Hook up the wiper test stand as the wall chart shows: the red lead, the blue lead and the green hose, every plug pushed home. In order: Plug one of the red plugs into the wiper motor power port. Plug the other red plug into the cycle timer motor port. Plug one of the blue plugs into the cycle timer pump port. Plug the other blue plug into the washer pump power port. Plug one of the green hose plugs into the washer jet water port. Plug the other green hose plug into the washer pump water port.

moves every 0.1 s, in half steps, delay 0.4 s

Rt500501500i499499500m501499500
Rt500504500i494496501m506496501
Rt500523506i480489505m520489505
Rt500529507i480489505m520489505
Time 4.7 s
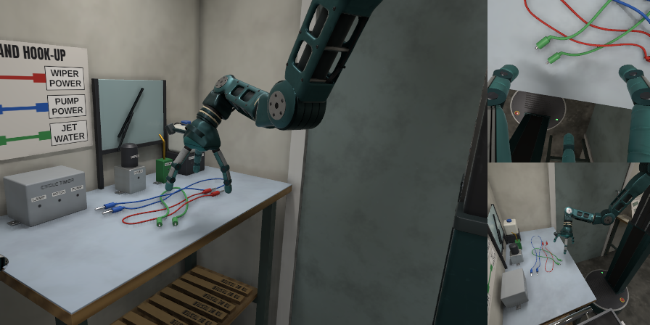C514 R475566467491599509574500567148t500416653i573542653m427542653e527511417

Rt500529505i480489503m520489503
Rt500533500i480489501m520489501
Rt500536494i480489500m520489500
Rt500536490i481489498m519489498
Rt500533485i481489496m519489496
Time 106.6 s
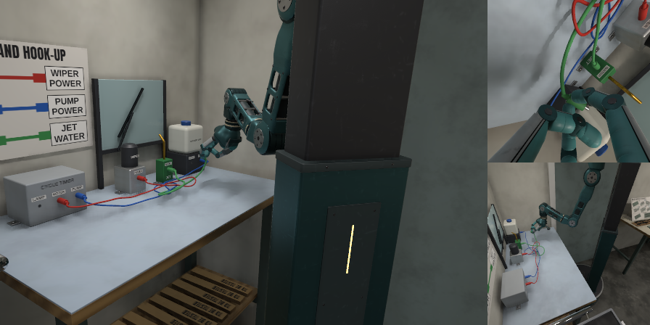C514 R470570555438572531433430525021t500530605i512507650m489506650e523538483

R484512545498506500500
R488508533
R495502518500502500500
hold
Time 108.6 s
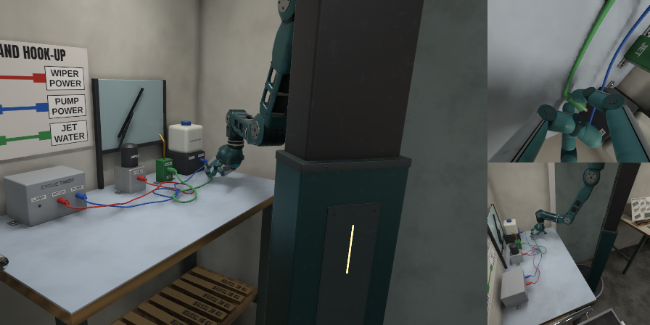C514 R475591566444576532434436539021t500530605i512507650m489506650e521534493

hold
hold
hold
hold
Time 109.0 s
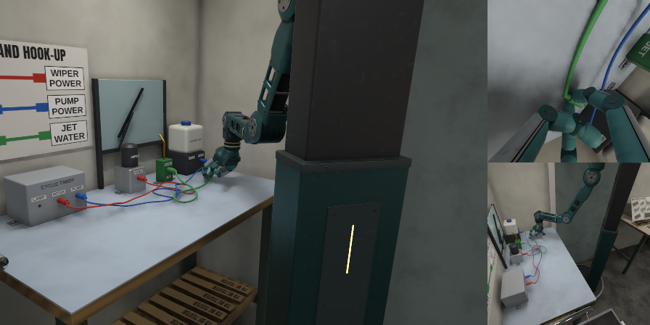C514 R472593568444577532434436539021t500529605i512507650m489507651e519533495

hold
hold
hold
hold
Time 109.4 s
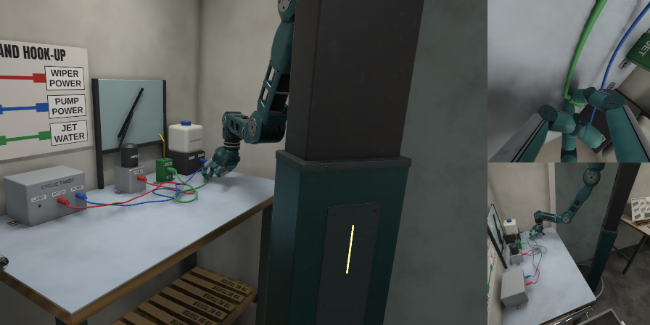C514 R472593568444576533434436539021t500530605i512507650m489507651e519533496

hold
hold
hold
hold
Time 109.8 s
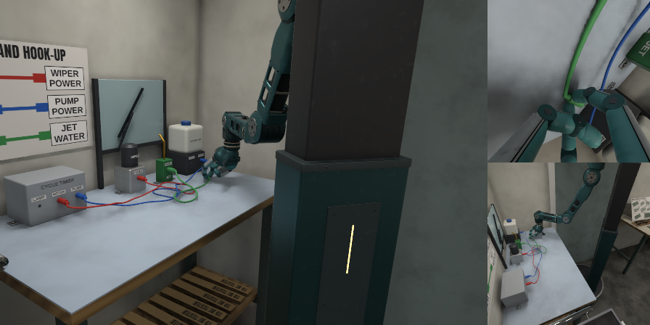C514 R472593568444576533434435539021t500530605i512507650m489507651e519533496

hold
hold
hold
hold
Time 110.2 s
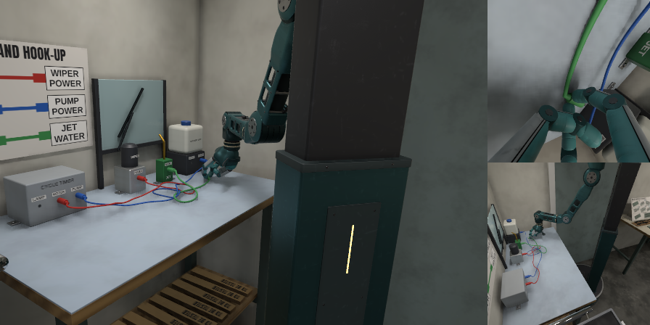C514 R472593568444576533434435539021t500530605i512507650m489507651e519533496

hold
hold
hold
hold
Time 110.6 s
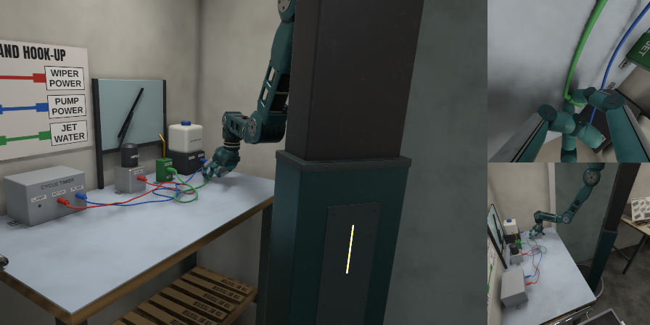C514 R472593568444576533434435539021t500530605i512507650m489507651e519533496

hold
hold
hold
hold
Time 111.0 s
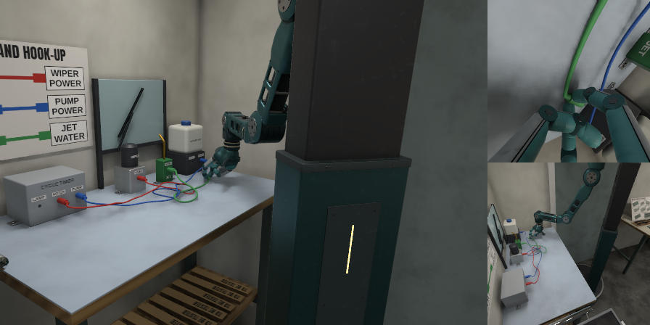C514 R472593568444576533434435539021t500529605i512507650m489507651e519533496

hold
hold
hold
hold
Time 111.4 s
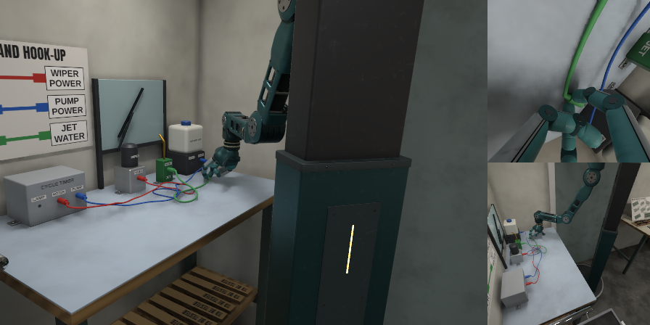C514 R472593568444576533434435539021t500530605i512507650m489507651e519533496

hold
hold
hold
hold
hold
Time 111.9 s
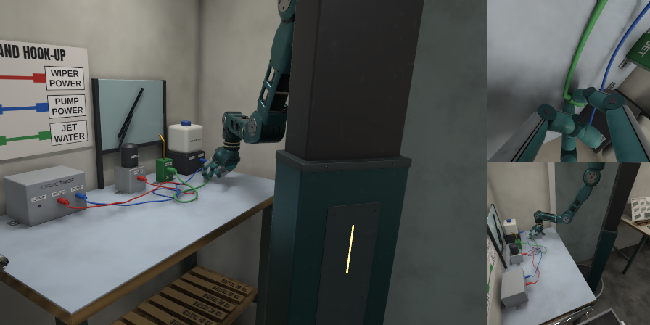C514 R472593568444576533434436539021t500529605i512507650m489507651e519533496

hold
hold
hold
hold
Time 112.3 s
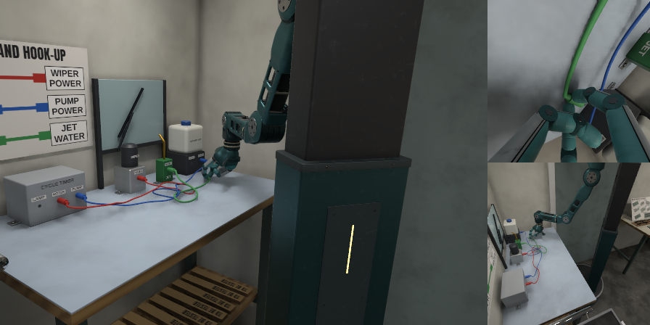C514 R472593568444576533434436539021t500530605i512507650m489507651e519533496

hold
hold
hold
hold
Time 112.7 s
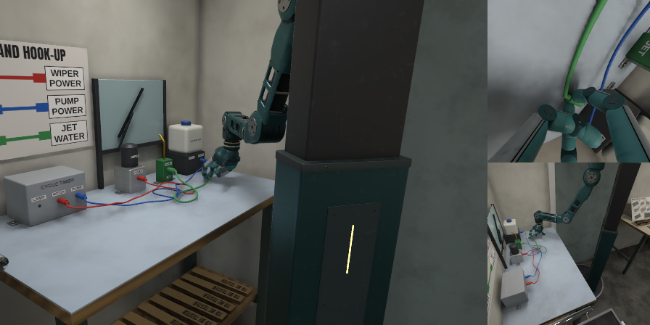C514 R472593568444576533434435539021t500530605i512507650m489506650e519533496

hold
hold
hold
Ri508505499m492505499
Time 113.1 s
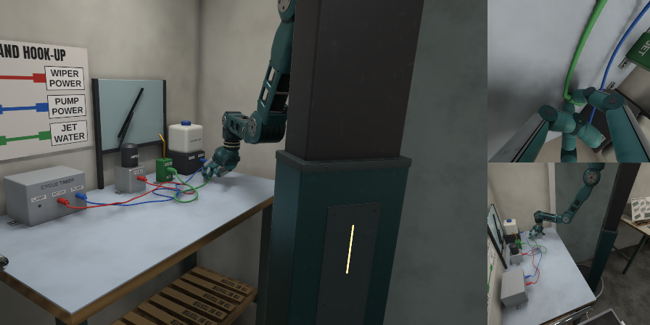C514 R472593568444576533434435539021t500529605i512507650m489506650e519533496

Rt500500501
Ri508505499m492505499
R498500500t500500502i507504500m491505500
Ri501501501m497502501
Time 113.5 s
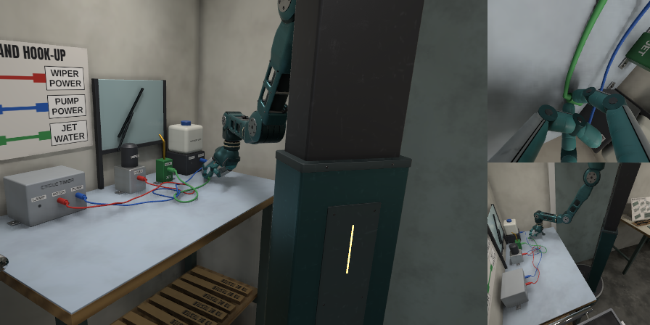C514 R472593568444576533434435539021t500530605i512507650m489506650e519533496

Ri499499502m500500502
Rm502499502
Rm503498502
Rm504498502
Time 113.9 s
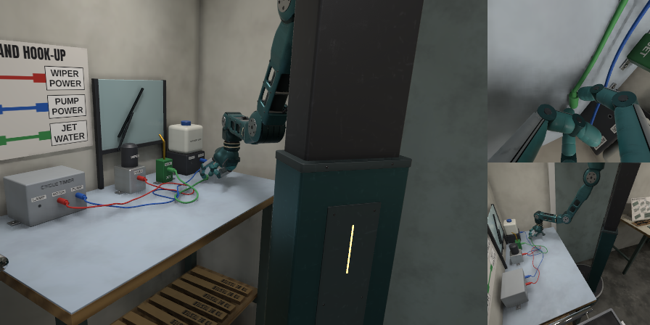C514 R472593568444577532434436539035t500530606i521512649m480512649e519533495

Rm504498502
Rm504498501
Ri499499500m503498499
R498502500500504500500i498499501m502499497
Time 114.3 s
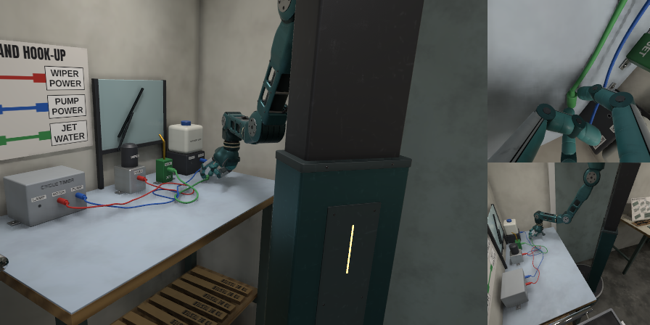C514 R472593568444576533434436539033t500530607i520511651m480511651e519533495

R498502496500520500500i497498501m499501497
R496500492498538500500i495497501m495503498
R495500490498550498500i495497499m494503498
R493500490500556498500i497499499m497502500
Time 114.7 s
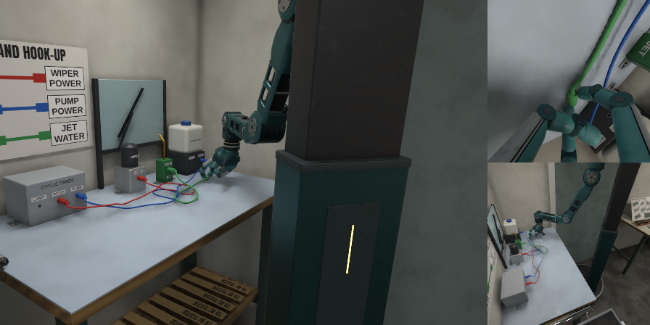C514 R472593568445576533434435539032t500530607i520511651m483510653e519533495

R492500492500560500500i501501499m501500501
R492502492500560500500i503502501m502499503
R490502493500558500500i503502501
R492504494500552500500m502499502
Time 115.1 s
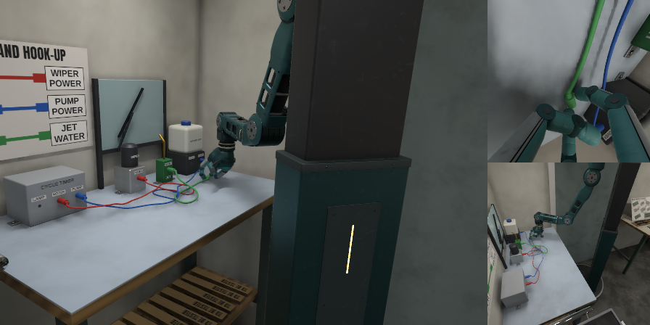C514 R471593566457577547448436557031t500530607i516509652m479512649e518534492

R494504496498538500500m503499500
R498504498498524500500m502499500
R498500500500512502500m501499499
hold
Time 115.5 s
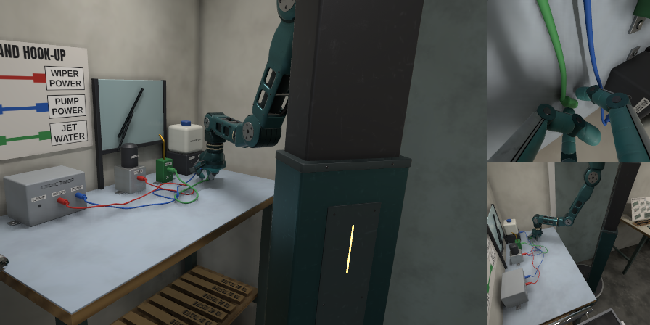C514 R470593565481577561476436573032t500530607i518510652m480512652e515535489

R500500500500500500500
hold
R500500500
hold
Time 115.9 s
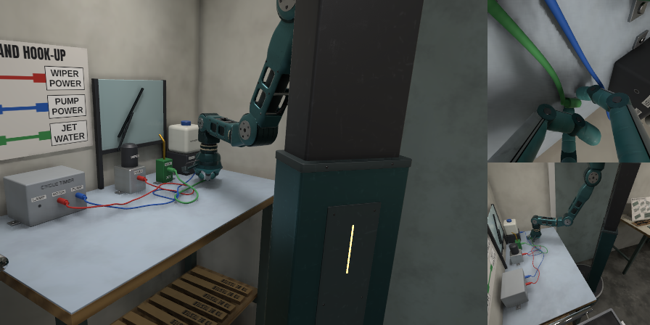C514 R470594565490577563489437577031t500530607i518510652m481511652e513534489

R500500500500502500500
R500500498500508500500
R500500496500512500500
R500498494500514500500
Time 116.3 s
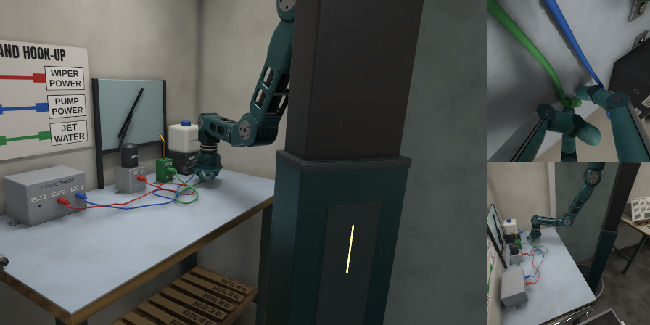C514 R470594565490577563488437577031t500530607i518510652m482511652e512534489

R500498496500512500500m500500501
R500500498
R500500500500502500500
hold
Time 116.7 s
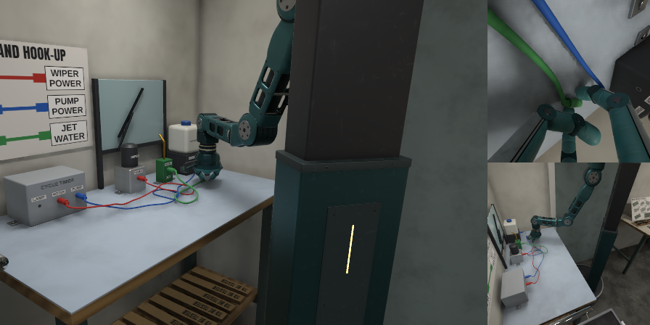C514 R470594564494577563493437577031t500530607i518510652m482511652e512534489

R500500500
Ri492495501m508495500
Ri483490491m517490491
Ri483490491m517490491
Ri483490490m517490490
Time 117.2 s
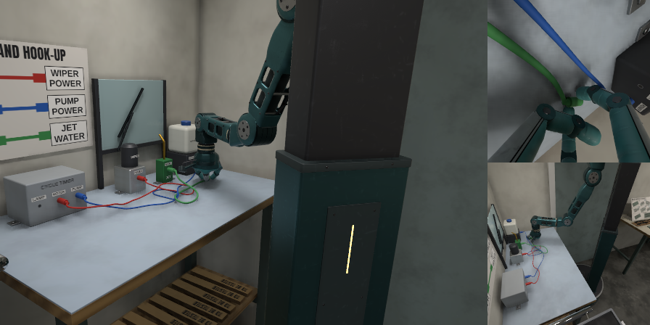C514 R470594564497577563497437577031t500530607i518510652m481511653e512534489

Ri484491490m516491490
hold
hold
Rt500500499
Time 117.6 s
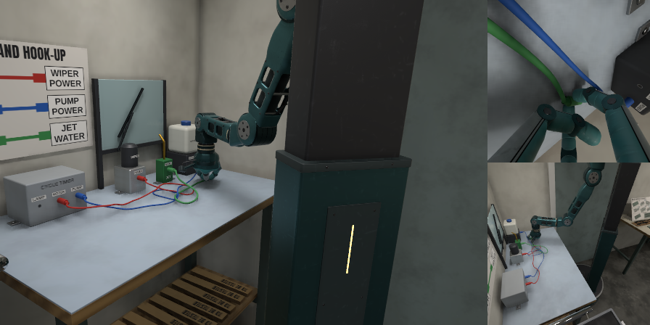C514 R470594564497577563497437577023t500530607i513507651m487507651e512534489

Rt500500498m516491490
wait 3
R502480500500498500500
R502456502500494500500
R504440508500476500500
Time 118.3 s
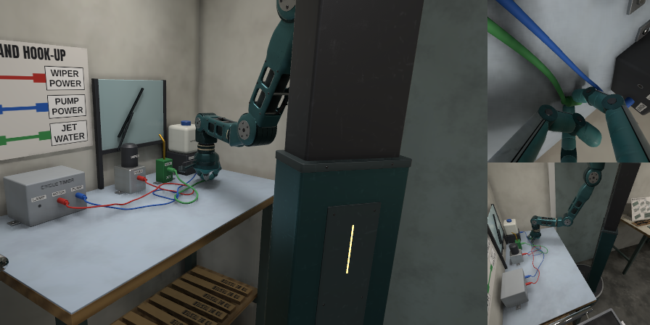C514 R470594564497577563497437577022t500530605i512507651m487507651e512534489

R505438512500458500500
R505448516500450500500
R505462520500448500500
R503472522502448500500
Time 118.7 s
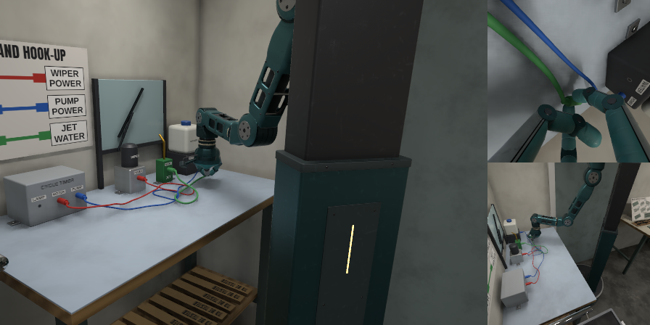C514 R470588564494577563493437577022t500529605i512507651m488507651e512534489

R501478522502448500500
R499482524500448500500
R497486526500448500500
R491494526500452500500
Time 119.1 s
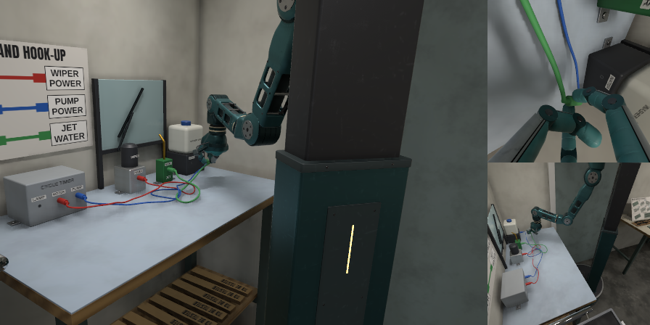C514 R471578567472577557466437570022t500530605i513507651m488507651e515534491

R487500525500458500500
R483504523500470498500
R483506517500482498500
R490504507
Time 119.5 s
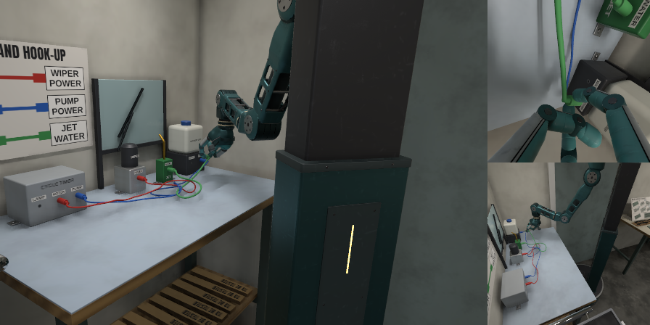C514 R470574572452577542443436551022t500530605i513508652m488507651e516531497

R496500502
hold
hold
hold
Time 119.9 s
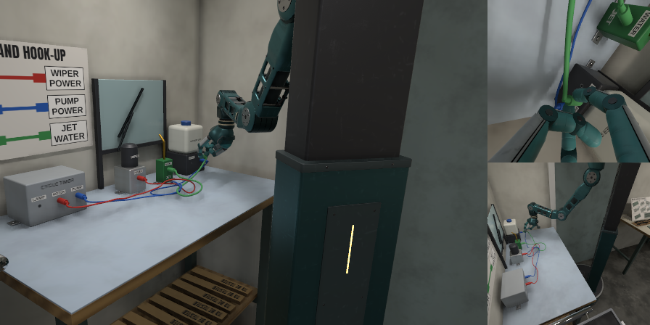C514 R466575576445577532433437540022t500529605i513508652m488507650e514527504

hold
R496516498498500498500
R490532493496502496500
R482536495496502496500
R478530501496502496500
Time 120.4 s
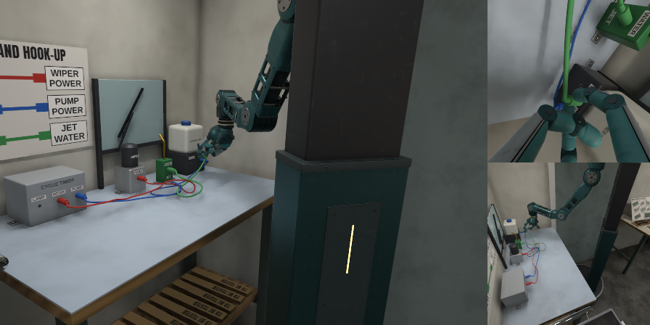C514 R466575576446577532434437540022t500530605i513508652m488507650e513527505

R480518505498502496500
R484508505
R488500507
R490498505
